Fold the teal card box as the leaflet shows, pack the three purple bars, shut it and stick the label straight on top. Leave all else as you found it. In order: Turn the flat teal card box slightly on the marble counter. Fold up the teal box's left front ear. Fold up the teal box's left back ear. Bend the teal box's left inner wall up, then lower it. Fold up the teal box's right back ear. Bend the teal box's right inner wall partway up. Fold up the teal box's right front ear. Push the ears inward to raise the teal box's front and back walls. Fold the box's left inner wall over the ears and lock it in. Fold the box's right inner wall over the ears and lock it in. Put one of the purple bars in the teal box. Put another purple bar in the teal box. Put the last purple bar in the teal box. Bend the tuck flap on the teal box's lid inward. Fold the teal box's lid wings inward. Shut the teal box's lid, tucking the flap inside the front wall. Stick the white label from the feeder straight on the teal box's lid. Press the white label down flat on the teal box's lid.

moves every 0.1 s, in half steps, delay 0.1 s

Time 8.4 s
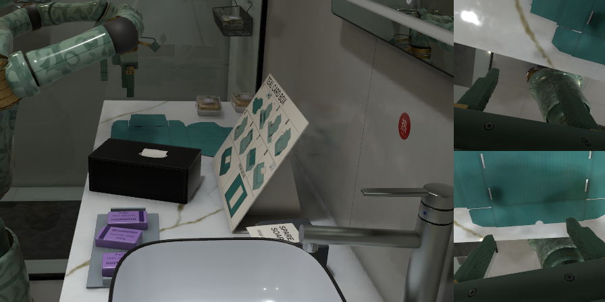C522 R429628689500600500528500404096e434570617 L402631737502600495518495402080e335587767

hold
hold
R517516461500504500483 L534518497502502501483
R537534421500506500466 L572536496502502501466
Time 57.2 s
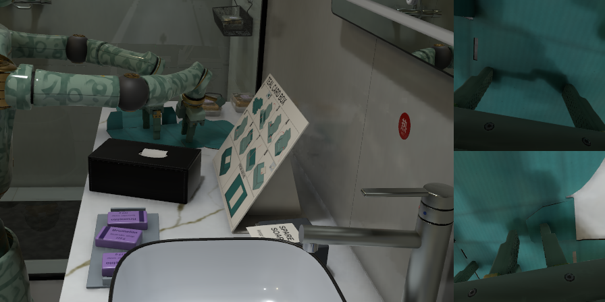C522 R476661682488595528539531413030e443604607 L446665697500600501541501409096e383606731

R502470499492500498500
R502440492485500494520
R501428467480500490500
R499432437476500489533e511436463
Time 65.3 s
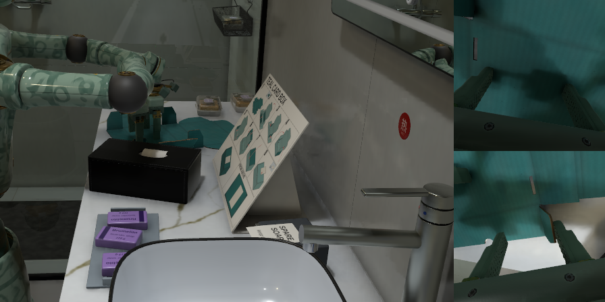C522 R439653656495598519540520410040e447597574 L446665697500600501541501409095e383606731

R486530535516498511500
R487538530511500505500
R491540524
R496528513
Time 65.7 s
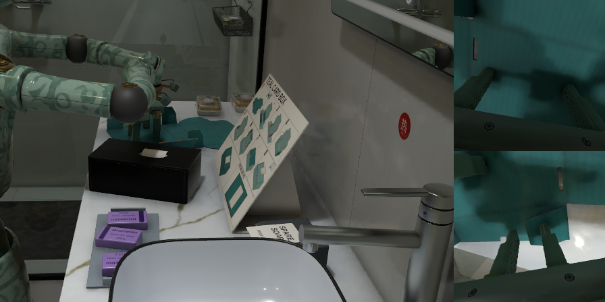C522 R436659663487595528539531413030e446604577 L446665697500600501541501409095e383606731

hold
hold
R502496501
R502470499494500498500
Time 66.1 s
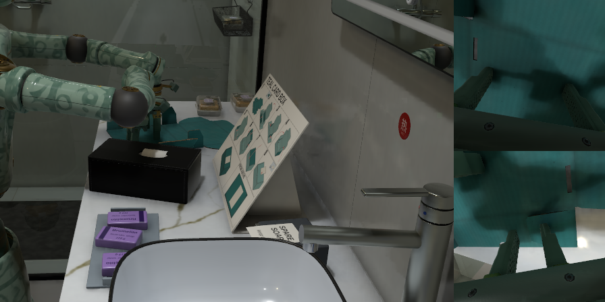C522 R435661664487595528539531413030e446604577 L446665697500600501541501409095e383606731

R504444495488494492508
R507440490488472484500
R511448484490448478512
R511462482492436479500
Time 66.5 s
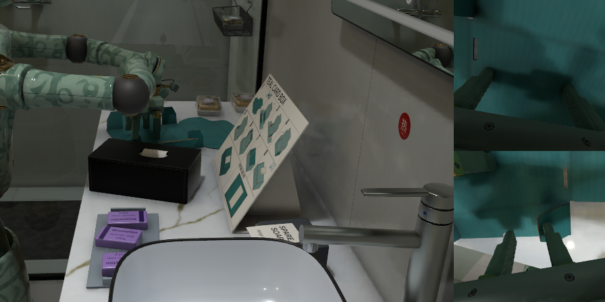C522 R436650662492598520553521418049e447595580 L446665697500600501541501409095e383606731

R513476485491434481515
R513486485491432481500
R515492485490432483515
R515494485492432485500
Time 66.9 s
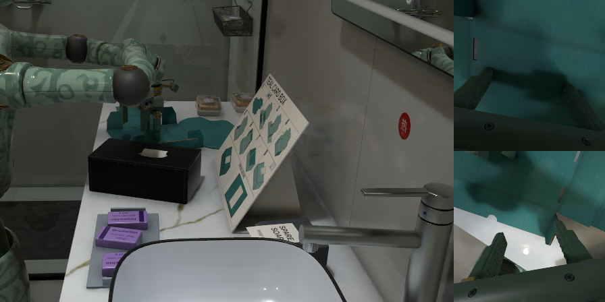C522 R438645658500599512589506454078e447593581 L446665697500600501541501409095e383606731

R513496485492432485515
R513496485492432485500
R515496485490432485515
R514498487490432483500
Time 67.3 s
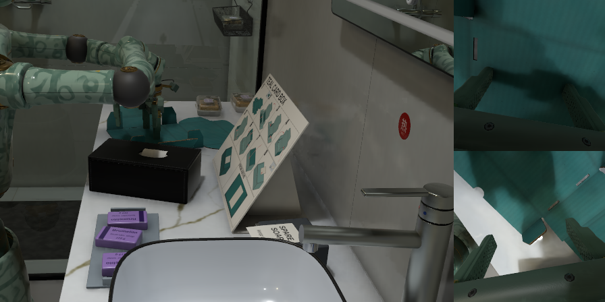C522 R441644655506600507600493504108e447594580 L446665697500600501541501409095e383606731

R513498489492436485500
R509498492494460492500
hold
hold
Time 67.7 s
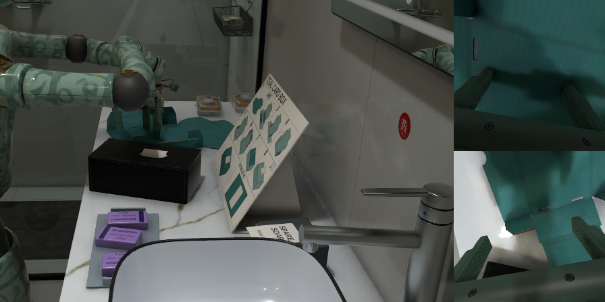C522 R443643653512599505590486541110e447595579 L446665697500600501541501409095e383606731

hold
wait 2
R505504504
hold
hold
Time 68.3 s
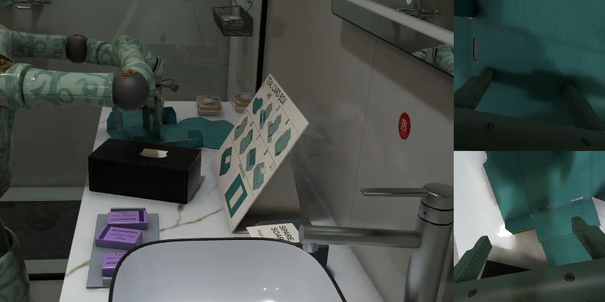C522 R443644653513599505591486540110e447596580 L446665697500600501541501409095e383606731

hold
R503528497
R506556495e499548489
R508568494
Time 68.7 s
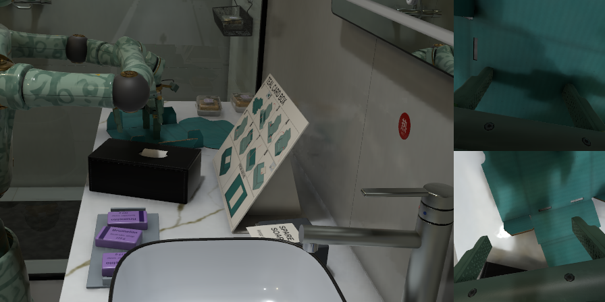C522 R443648653512599505590487540110e447600579 L446665697500600501541501409095e383606731

R510562495
R513540499
R515516504499498502500
R516504509499498504500
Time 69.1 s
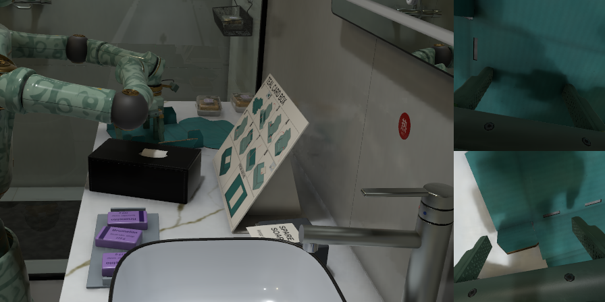C522 R446658652512599505590487541110e446607578 L446665697500600501541501409095e383606731

R516500509498500506500
R519492507
R524480509
R532472513502500494500
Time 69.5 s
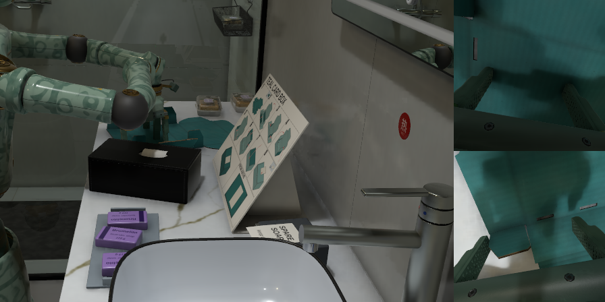C522 R448657653508600504591491541110e446606580 L446665697500600501542501409096e383606731

R537468517503502490500 L498524499
R541472518505502489500
R546476520506500487500
R550484521506500485500
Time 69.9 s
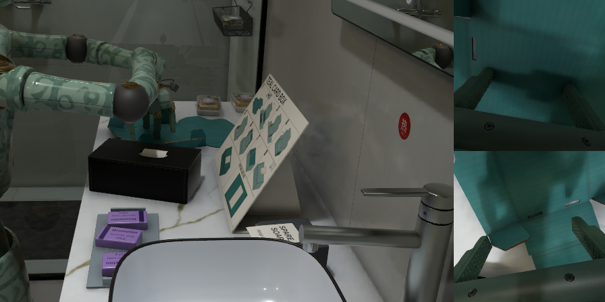C522 R454650656512599506590486541110e447602582 L446665697500600501542501409096e383606731

R554494522507500483500
R556510522507500481500
R556520522506500485500
R556518522501500498500
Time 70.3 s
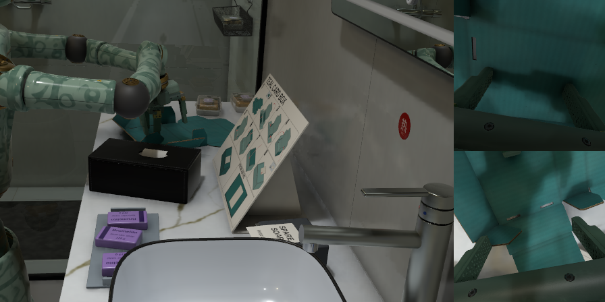C522 R463646661520598509589478540110e447602586 L446665697501600501542501409096e383606731

R560510524494500513500
R564514529490500520500
R563524529489500522500
R542554520493500517500
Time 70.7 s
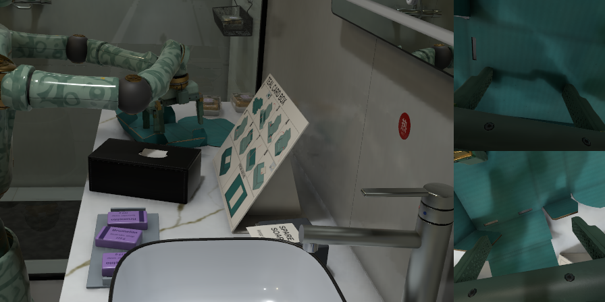C522 R476648666507600503591493541110e445602601 L446665697500600501542501409096e383606731

R516574509497500510500
R494556498
R476530489
R468512487
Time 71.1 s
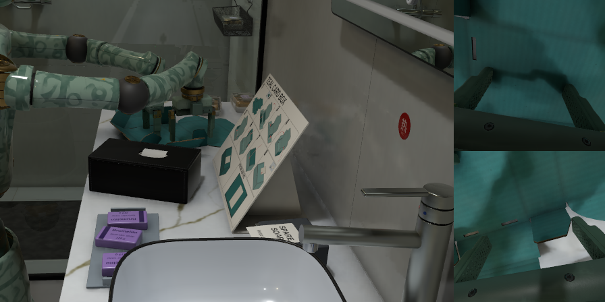C522 R479658667502600501591498540110e444607603 L446665697500600501542501409096e383606731

R506500502500500500500 L504502501500500500500
R514500508
hold
R496496499499500502500
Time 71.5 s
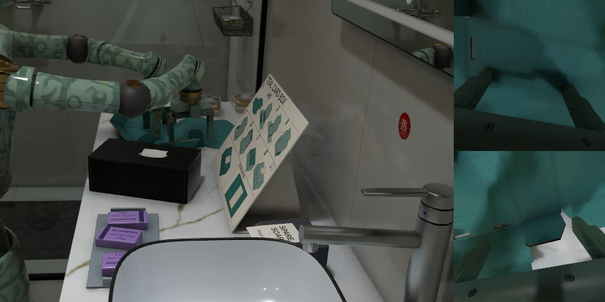C522 R479658667503600501591497540110e444607603 L446665697499600500541501409096e383606731

hold
hold
R498506501499496502500 L498510499
R494510500496494505500 L498518501
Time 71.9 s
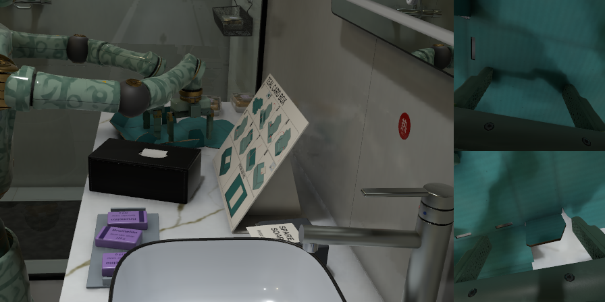C522 R479658667502600501591498540110e444607603 L446665697499600501541501409096e383606731

R490510499 L498520501
R488506497
R493502496
hold
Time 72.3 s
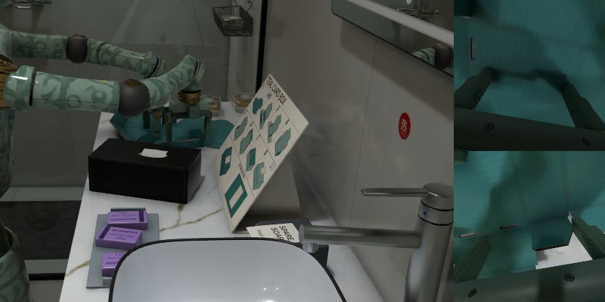C522 R477659666500600500591500542110e444608603 L446665697500600501541501409096e383606731

hold
R490492497
R483480493499500504500
R478472489498500508500
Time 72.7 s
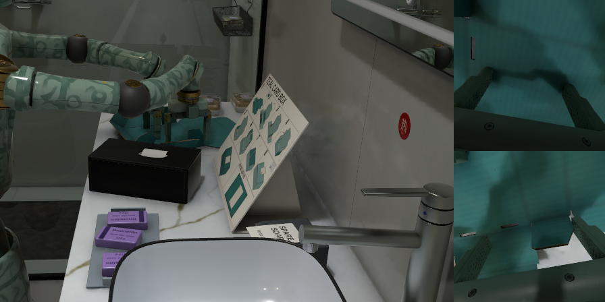C522 R476658666500600500591500542110e444606601 L446665697499600501541501409096e383606731

R474470488495500511500 L499520502
R468472487492498514500
R465474486490498520500
R459482482489500524500
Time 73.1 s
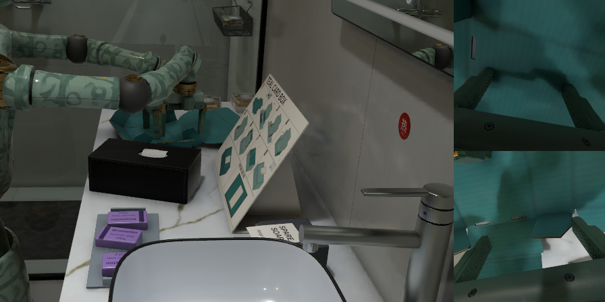C522 R471650664494600497590507543110e445601600 L446665697499600501541501409096e383606731

R457492481489500524500
R454504478490500520500
R454518478
R456528479
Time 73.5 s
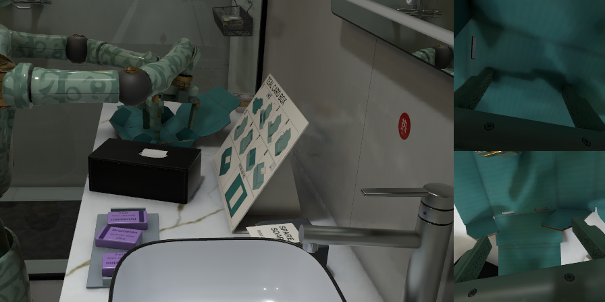C522 R463646660484598492589518542110e446598597 L446665697500600501541501409096e383606731

R462534481499500504500
R475540485504500493500
R492542491507500483500
R512534501505500489500
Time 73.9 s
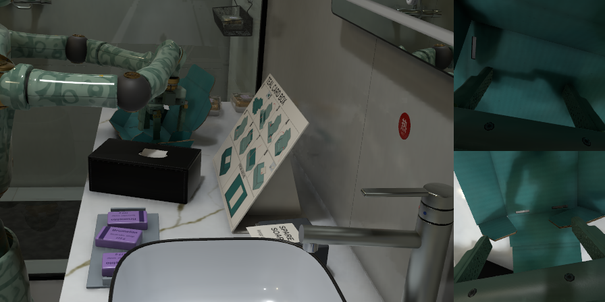C522 R457648657493600497590507543109e447601588 L446665697500600501541501409096e383606731

R526528510501500498491
R531528515
R525530514500502500471
R518534511
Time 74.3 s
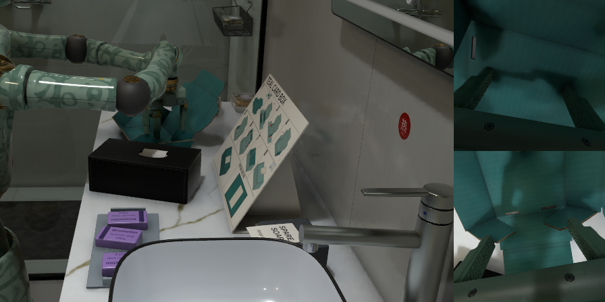C522 R461648659499600500590501543087e447602590 L446665697500600501541501409096e383606731

R510532507499500502476
R507538506
R505534504 L499514502
R503536503496498505500 L501490502500496500500
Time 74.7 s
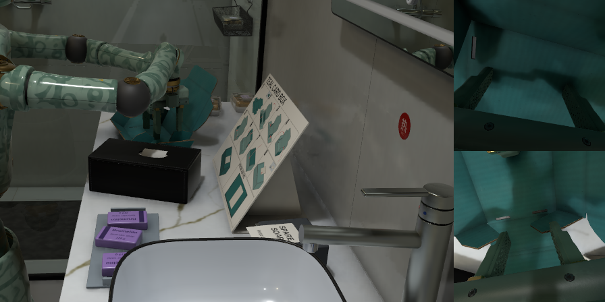C522 R463649660502600501591498542054e446603591 L446665697500600501541501409096e383606731

L499460504502496501497
L498422506500498500500
L494406513499500498470
L480426542502500492500
